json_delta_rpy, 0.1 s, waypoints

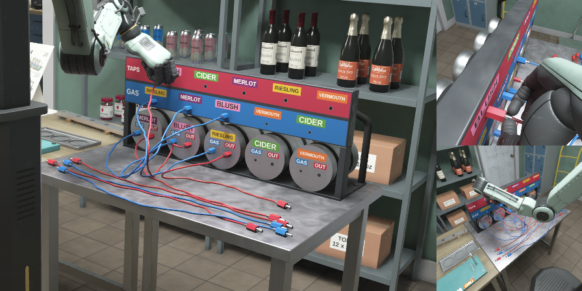R 663 169 241, 45 11 -89, -3 -99 -13, 0, tips 22 45 129, 24 71 130, 8 52 90, -13 48 80. Base. Camera -861 -984 558, 82 51 -25, 54 -84 7

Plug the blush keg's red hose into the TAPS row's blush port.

{"arm": {"position": {"x": 18.1, "y": -0.2, "z": 1.2}, "rotation": {"roll": 0.3, "pitch": -0.7, "yaw": 1.0}, "grip": 0.09, "thumb": {"thumb_x": 0.0, "thumb_y": -9.5, "thumb_z": 0.0}, "index": {"index_x": -1.0, "index_y": 7.6, "index_z": 1.6}, "middle": {"middle_x": -0.4, "middle_y": 0.2, "middle_z": 0.1}, "ring": {"ring_x": 0.0, "ring_y": 0.0, "ring_z": 0.2}}, "base": {"forward": 0.2, "left": 0.0, "turn_left": 0.0}}
